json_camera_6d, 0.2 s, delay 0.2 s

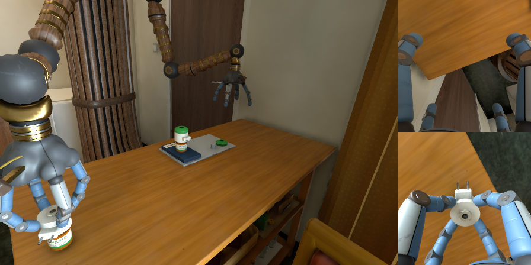R -315 174 455, -4 93 36, -82 -24 53, 52, tips 0 -36 177, 37 -1 178, 3 36 177, -35 2 177. L 201 -195 1283, -4 93 36, -43 31 -85, 195, tips 0 110 179, 110 0 179, 0 -110 179, -110 0 179. Base. Camera 427, 4 -93 -36
{"right": {"position": [-0.315, 0.174, 0.455], "rotation": [-0.576, 0.272, -0.771, -0.817, -0.238, 0.526], "gripper": 0.052, "thumb": [0.000, -0.036, 0.177], "index": [0.037, -0.001, 0.178], "middle": [0.003, 0.036, 0.177], "ring": [-0.035, 0.002, 0.177]}, "left": {"position": [0.201, -0.195, 1.283], "rotation": [0.901, 0.193, -0.387, -0.431, 0.310, -0.847], "gripper": 0.195, "thumb": [0.000, 0.110, 0.179], "index": [0.110, 0.000, 0.179], "middle": [0.000, -0.110, 0.179], "ring": [-0.110, 0.000, 0.179]}, "base": [0.000, 0.000, 0.000]}

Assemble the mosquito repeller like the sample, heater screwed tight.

{"right": {"position": [-0.314, 0.165, 0.453], "rotation": [-0.577, 0.275, -0.769, -0.816, -0.238, 0.527], "gripper": 0.059, "thumb": [0.000, -0.039, 0.176], "index": [0.040, -0.001, 0.177], "middle": [0.004, 0.040, 0.176], "ring": [-0.037, 0.002, 0.176]}, "left": {"position": [0.200, -0.195, 1.284], "rotation": [0.901, 0.193, -0.387, -0.431, 0.308, -0.848], "gripper": 0.195, "thumb": [0.000, 0.110, 0.179], "index": [0.110, 0.000, 0.179], "middle": [0.000, -0.110, 0.179], "ring": [-0.110, 0.000, 0.179]}, "base": [0.000, 0.000, 0.000]}
